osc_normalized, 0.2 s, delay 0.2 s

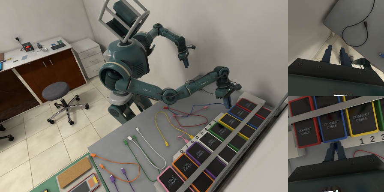R 658 -72 122, 38 -24 -89, -53 -85 1, 11. L 373 339 119, 34 -4 -94, -12 -99 0, 27. Base. Camera 459 -760 766, -32 68 -66, 94 34 -10

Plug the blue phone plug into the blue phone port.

[0.010, -0.004, 0.000, 0.000, 0.000, 0.000, 1.00, 0.000, 0.000, 0.000, 0.000, 0.000, 0.000, 0.51, 0.000, 0.000, 0.000]
